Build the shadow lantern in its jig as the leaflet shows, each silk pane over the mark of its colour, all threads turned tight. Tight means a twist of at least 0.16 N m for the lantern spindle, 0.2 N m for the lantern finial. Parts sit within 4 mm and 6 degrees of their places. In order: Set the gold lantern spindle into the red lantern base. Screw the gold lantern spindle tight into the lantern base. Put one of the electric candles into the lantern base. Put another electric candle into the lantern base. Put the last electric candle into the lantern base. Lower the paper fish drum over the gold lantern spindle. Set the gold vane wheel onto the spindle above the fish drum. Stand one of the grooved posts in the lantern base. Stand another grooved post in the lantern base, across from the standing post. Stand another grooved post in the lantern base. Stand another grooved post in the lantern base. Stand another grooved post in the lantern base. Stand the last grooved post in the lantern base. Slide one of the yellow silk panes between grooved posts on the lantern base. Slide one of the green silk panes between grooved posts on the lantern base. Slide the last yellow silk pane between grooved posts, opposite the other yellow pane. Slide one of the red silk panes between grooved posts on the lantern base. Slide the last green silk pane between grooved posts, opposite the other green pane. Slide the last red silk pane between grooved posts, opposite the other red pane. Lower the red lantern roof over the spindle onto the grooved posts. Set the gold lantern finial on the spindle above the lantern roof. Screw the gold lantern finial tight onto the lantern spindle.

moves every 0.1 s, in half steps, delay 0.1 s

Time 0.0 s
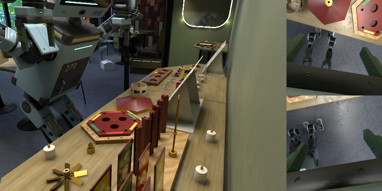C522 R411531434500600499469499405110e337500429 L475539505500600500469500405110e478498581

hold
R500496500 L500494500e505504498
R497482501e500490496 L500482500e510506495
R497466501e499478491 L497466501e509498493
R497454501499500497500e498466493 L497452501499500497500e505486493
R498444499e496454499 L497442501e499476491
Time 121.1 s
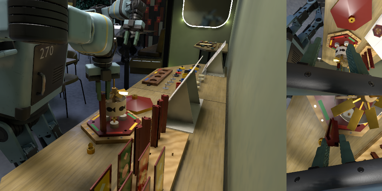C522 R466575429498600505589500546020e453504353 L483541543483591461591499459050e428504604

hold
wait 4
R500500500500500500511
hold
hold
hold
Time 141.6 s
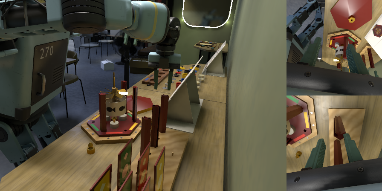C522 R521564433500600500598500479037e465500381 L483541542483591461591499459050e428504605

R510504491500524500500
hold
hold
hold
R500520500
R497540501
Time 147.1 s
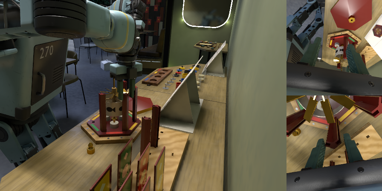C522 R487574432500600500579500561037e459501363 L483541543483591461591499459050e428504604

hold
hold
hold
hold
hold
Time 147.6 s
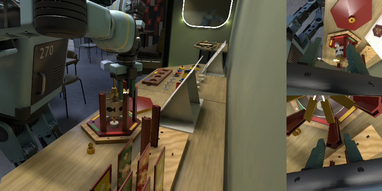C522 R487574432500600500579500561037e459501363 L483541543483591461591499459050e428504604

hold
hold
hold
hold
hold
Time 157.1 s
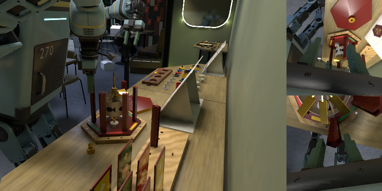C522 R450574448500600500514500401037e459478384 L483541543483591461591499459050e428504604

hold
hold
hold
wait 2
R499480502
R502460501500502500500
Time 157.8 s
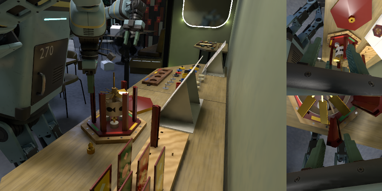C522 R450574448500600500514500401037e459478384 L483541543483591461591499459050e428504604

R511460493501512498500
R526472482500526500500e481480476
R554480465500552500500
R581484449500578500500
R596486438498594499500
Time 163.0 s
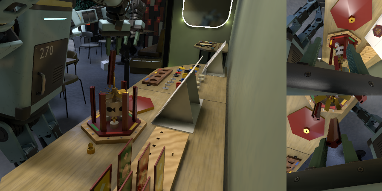C522 R466544465489598519415500447028e457472385 L483541543483591461591500459050e428504604

R462606516475484482500e516502594
R474584505480490486500e509502580
R487556501487496489500
R494528498494498493500
R498508499
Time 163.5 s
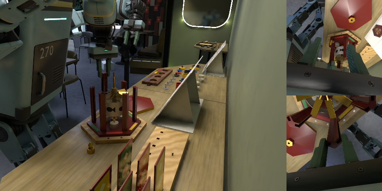C522 R459567469500600500421500439028e459473403 L483541543483591461591499459050e428504604

hold
hold
R500500500
R500504500
R498510499500502500500
R497512501
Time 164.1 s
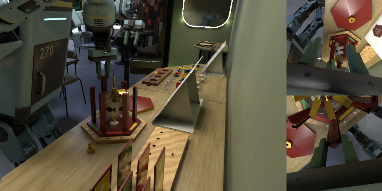C522 R459568469501600500421500438028e459473403 L483541543483591461591499459050e428504604

R499512502
R500510500
R500510500
R500512500
R500512500
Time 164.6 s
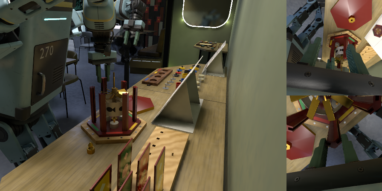C522 R459571469501600500421500439028e460475404 L483541543483591461591499459050e428504604

R500510500
R500510500
R500512500
R500512500
R500508500
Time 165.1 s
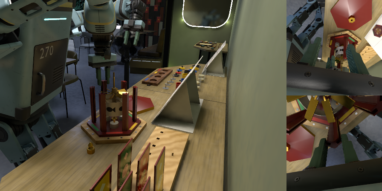C522 R459574469501600500421500439028e461476405 L483541543483591461591499459050e428504604

hold
R500500500
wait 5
R500500500500500500510
R500500500500500500509
hold
hold
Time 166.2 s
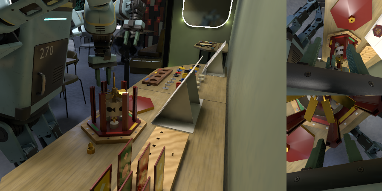C522 R459574469501600500421500439037e461476405 L483541543483591461591499459050e428504604

hold
hold
hold
hold
hold
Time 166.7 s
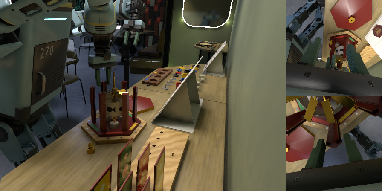C522 R459574469501600500421500439037e461476405 L483541543483591461591499459050e428504604

R500480500
R501460498
R509460493
R518474481499504502500
R538484455499508502500
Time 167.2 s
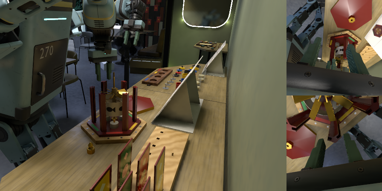C522 R460567467500600500420500440037e459473400 L483541543483591461591499459050e428504604

R556490429500514500500
R567492407500518500500
R567492395500522500500e482502412
R565494390500524500500e476500416
R561494388498524499497
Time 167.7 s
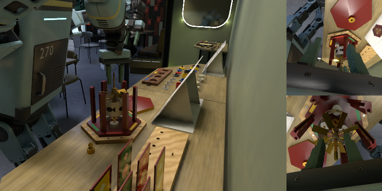C522 R478564442500600500411500455037e456474378 L483541542483591461591499459050e428504604

R558498389498524499500
R560494386501526498497
R555496386500528500500e470530420
R553498385500528500495e472542426
R552502385500530500500e473550430
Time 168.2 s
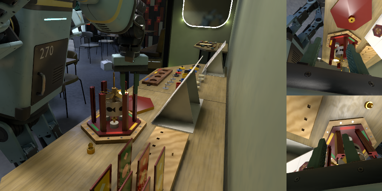C522 R493564412500600501402500478027e448481356 L483541543483591461591499459050e428504604

R550502382498532499497e471542440
R547506381498534499500e473536452
R544504382498536499500e475536459
R540506381498536499500e478532466
R540508381498536499500e483524477
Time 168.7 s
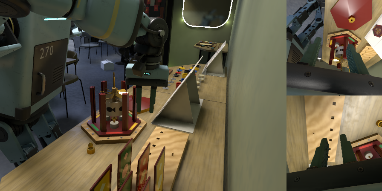C522 R506565379500600500401500510024e441491343 L483541543483591461591499459050e428504605

R539510384500536500500e490520486
R537508390498534499500e496518492
R528510414498526499500e503516497
R518508445498516499500e504512500
R510504474e502504501
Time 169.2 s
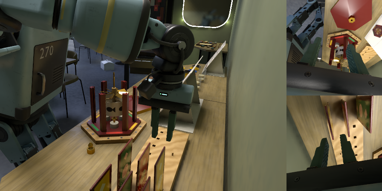C522 R514567355499600500406499535024e440496341 L483541542483591461591500459050e428504604

R503500493501502498500
hold
hold
R499514504
R495530507498498499500
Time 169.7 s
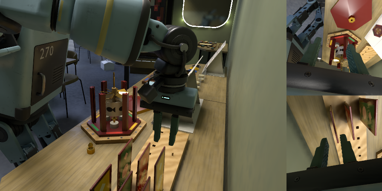C522 R515568353500600500407500537024e440496341 L483541543483591461591499459050e428504605

R494544504
R497548503e504536495
R498544499e505534498
R500534500
R501518503
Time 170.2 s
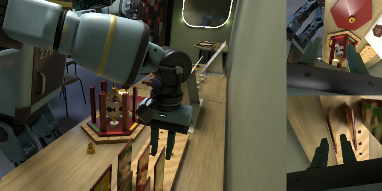C522 R514579354500600500407501536024e441503340 L483541542483591461591499459050e428504604

hold
R500498500
R501498498500500500476
hold
R500500500
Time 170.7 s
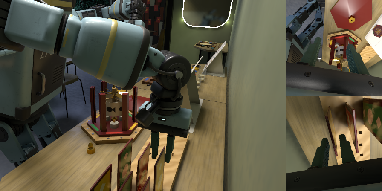C522 R514580354500600500407501536014e441504340 L483541543483591461591499459050e428504604

hold
hold
hold
R497480501
R497460501
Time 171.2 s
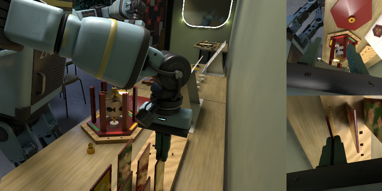C522 R514579354501600499407502537003e441503340 L483541543483591461591500459050e428504604

R497450503501498503500
R495454507501494503500
R496460522501478503500
R495466541500458500500
R491462565500434500500e502476507
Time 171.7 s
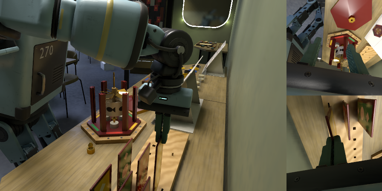C522 R513567358500600500402500520003e440499340 L483541543483591461591500459050e428504604

R487456581502416501500e507474511
R485450591501408503500e511472517
R485448592501406503500e514476520
R487444591502406501500e515476523
R485444591502406501500e519474529
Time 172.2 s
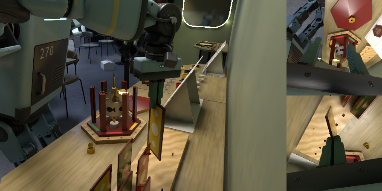C522 R509554382500600500419501441003e442491344 L483541543483591461591499459050e428504605

R481448591499404502500
R481446591499404502500
R478450592501406503500
R476452592501406503500e523476541
R471454594501404503500e524474545
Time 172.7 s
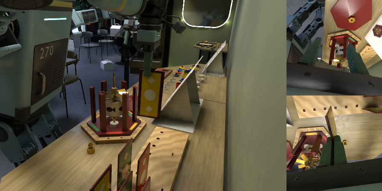C522 R503540407499600500496500400003e448485353 L483541543483591461591500459050e428504604

R471458594501406503500e524480545
R469468595499406502500e527488548
R469476595500406500500e526490550
R468486593502408501500e526496550
R470496585502416501500e525502548
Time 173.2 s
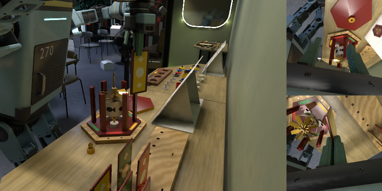C522 R494532432499600499574500433003e455482367 L483541543483591461591499459050e428504604

R477504566502436501500
R485506546502458501500
R493506523502478501500
hold
hold
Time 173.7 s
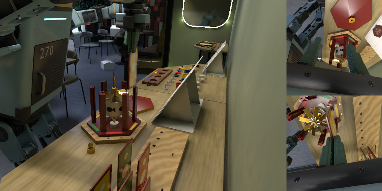C522 R491533443500600500593500463003e458483373 L483541543483591461591500459050e428504604

hold
hold
R500502496
R497502490
R496504488
R495504490500502500500
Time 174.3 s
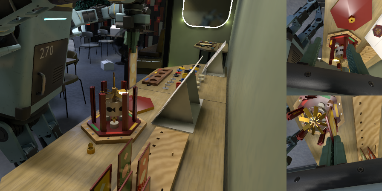C522 R490533441500600500593500463003e458484372 L483541543483591461591499459050e428504604

R498506493
R499506497
R500508500
R500510500
R500512500
